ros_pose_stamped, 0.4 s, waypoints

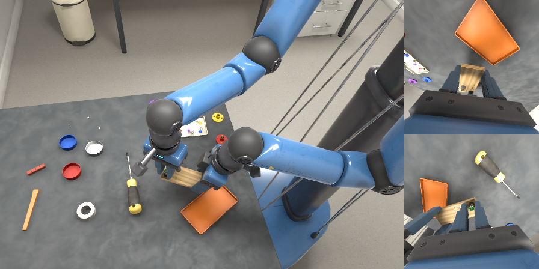R 509 91 111, 0 0 -100, 83 -55 0, 18. L 419 118 90, 33 -15 -93, 42 91 1, 49. Camera 529 466 809, -15 -56 -81, -99 15 8
right_pose: {position: {x: 0.5092, y: 0.0908, z: 0.1108}, orientation: {x: -0.881, y: -0.474, z: 0.000, w: 0.002}}
right_gripper: {position: 0.0184}
left_pose: {position: {x: 0.4193, y: 0.1177, z: 0.0895}, orientation: {x: 0.212, y: 0.960, z: -0.037, w: 0.180}}
left_gripper: {position: 0.0487}

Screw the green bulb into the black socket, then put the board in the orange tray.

right_pose: {position: {x: 0.5096, y: 0.0909, z: 0.1111}, orientation: {x: -0.613, y: -0.790, z: 0.000, w: 0.001}}
left_pose: {position: {x: 0.4194, y: 0.1177, z: 0.0896}, orientation: {x: 0.211, y: 0.960, z: -0.037, w: 0.180}}
left_gripper: {position: 0.0388}
